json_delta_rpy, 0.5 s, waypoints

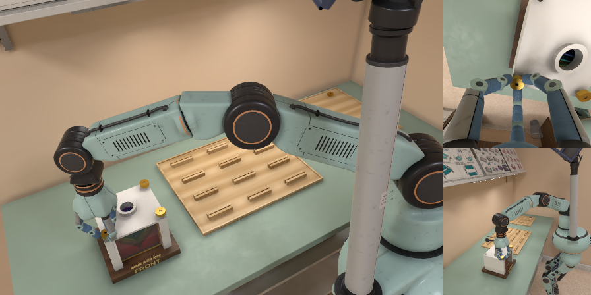R 321 600 158, 0 1 -100, -30 -95 -1, 19, tips 0 -18 146, 15 9 147, -15 10 146. Base. Camera -338 625 876, 69 -37 -62, -49 -87 -4

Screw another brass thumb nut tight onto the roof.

{"arm": {"position": {"x": 0.0, "y": 0.0, "z": 0.8}, "rotation": {"roll": 0.0, "pitch": 0.0, "yaw": 8.2}, "grip": 0.20, "thumb": {"thumb_x": 0.0, "thumb_y": -6.0, "thumb_z": 0.1}, "index": {"index_x": 5.3, "index_y": 3.3, "index_z": -0.2}, "middle": {"middle_x": -4.9, "middle_y": 2.7, "middle_z": 0.1}}, "base": {"forward": 0.2, "left": -0.1, "turn_left": 0.0}}
